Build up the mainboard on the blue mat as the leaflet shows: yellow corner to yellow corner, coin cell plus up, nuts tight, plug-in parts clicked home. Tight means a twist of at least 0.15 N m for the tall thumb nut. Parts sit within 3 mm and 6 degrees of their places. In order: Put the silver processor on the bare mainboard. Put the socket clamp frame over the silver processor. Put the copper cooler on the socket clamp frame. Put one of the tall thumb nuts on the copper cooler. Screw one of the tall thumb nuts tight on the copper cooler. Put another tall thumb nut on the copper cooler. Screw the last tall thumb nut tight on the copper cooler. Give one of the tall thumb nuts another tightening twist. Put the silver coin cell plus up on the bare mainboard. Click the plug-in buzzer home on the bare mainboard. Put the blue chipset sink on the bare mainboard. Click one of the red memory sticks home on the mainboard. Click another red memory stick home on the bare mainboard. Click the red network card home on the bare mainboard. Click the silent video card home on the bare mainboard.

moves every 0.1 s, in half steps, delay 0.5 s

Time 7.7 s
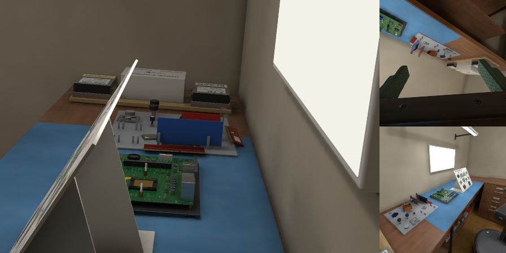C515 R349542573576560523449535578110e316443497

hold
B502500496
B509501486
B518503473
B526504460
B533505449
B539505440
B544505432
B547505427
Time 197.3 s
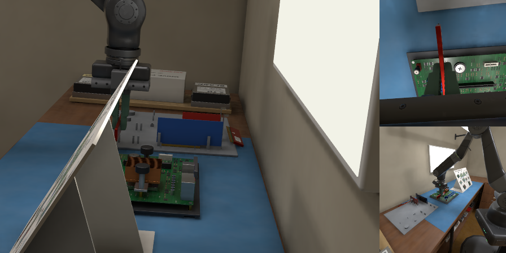C515 R467583545500600501600500500005e402458552

R494514437
R496526469
R498520489
hold
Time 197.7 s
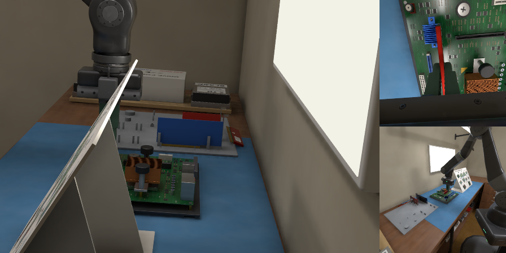C515 R465582518500600501600500499005e402458540

hold
hold
R499502502
R497506501
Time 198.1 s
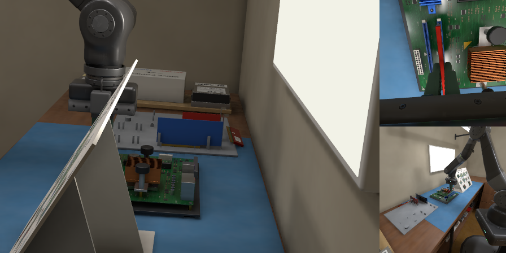C515 R464586509500600500600500499005e406460535

R497508501
R497510501
R497510501
R497510501
R499510502
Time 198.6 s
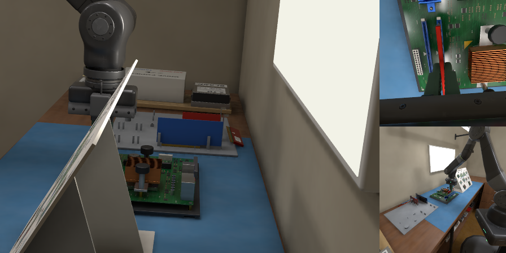C515 R464587509500600500600500499005e406461535

R499510502
R498510499
hold
hold
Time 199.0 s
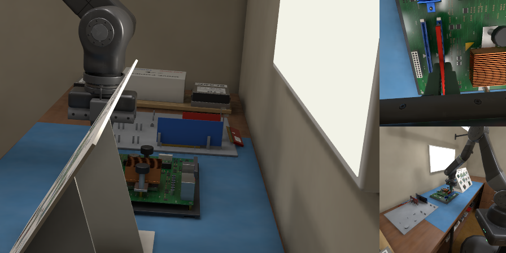C515 R464589509500600500600500499005e408462535

hold
R497512501
R497518501
R497522501
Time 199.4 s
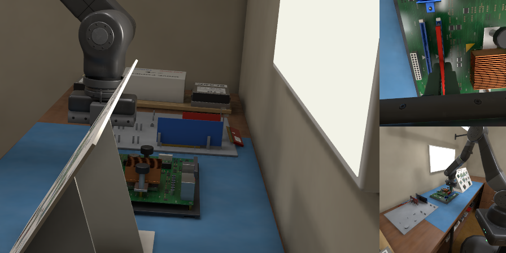C515 R464590509500600500600500499005e408462535

R497524501
R497520501
hold
hold
R498508499
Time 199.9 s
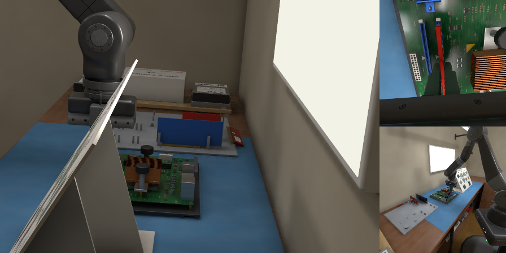C515 R464592509501600500600499499005e409463535

R498498499
R497494501
hold
hold
R497498501
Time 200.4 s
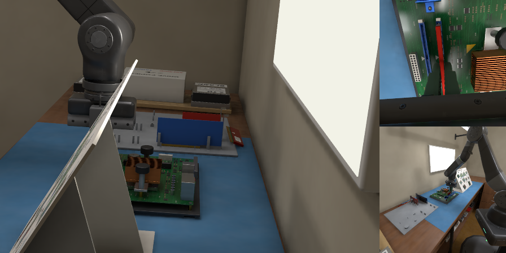C515 R464592509501600500600499499005e409463535

hold
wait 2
R497498501500500500510
R497498501500500500507
hold
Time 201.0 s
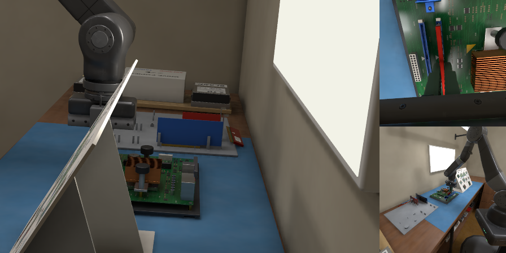C515 R464592509500600500600500499005e409462535

hold
R498486499
R498458499
R499438508501504498500
R503440528503510492500
R510454556504516482500
R518474591508526471500
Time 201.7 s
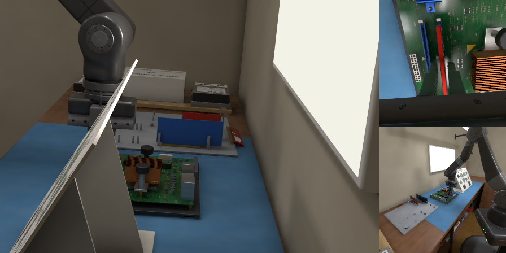C515 R464591509500600500600500499012e408462535

R524488616512536464488
R530492629516540465500
R535492632519540469500
R543496633524540474500
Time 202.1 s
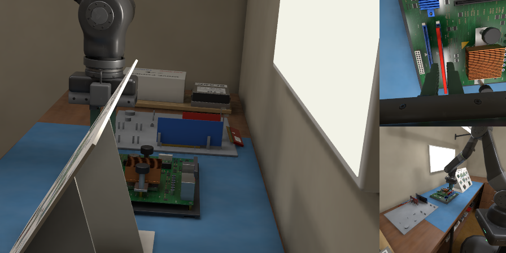C515 R465580513505600501600495494012e398456539

R549496629525540481500
R556496627529538491500
R561498624530538498500
R566500622529538501500
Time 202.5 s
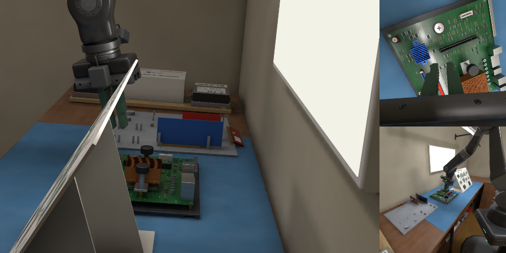C515 R471577538530595505590473467011e391452549

R569500621528538503500
R570500617528538505500
R576502611524538504500
R583504604520538505500
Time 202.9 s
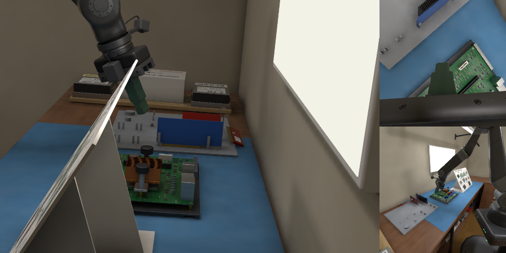C515 R482576566543590512573474437000e396456560

R589508598515540505500
R596510590509540505500
R599514580503540503500
R594518570499538502500
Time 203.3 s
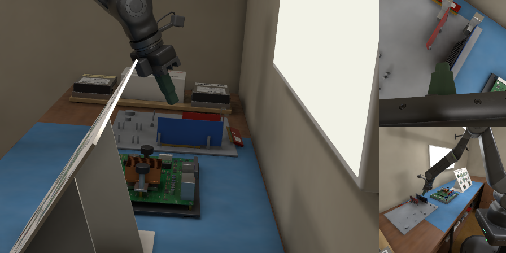C515 R498576592544588517552491415000e405464571

R579524554500530500500
R548536533501518498500
R523538514501510498500
R507522504
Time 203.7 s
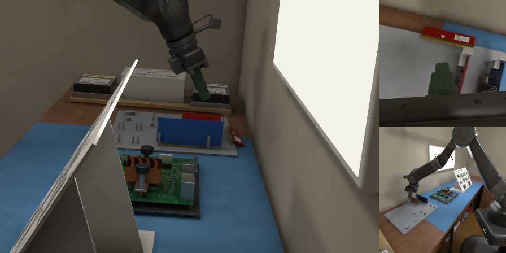C515 R518578612544589511524500403000e418480584

hold
hold
hold
R503518499500502500500
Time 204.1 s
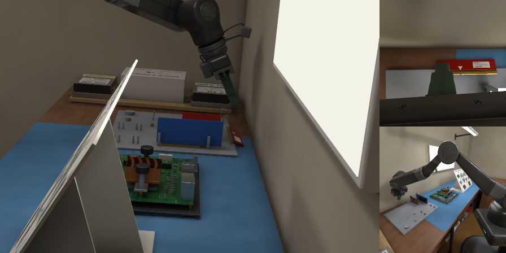C515 R532585623545589502505500400000e427495592

R505538498500504500500
R503546497
R499538497500502500500
R498526499
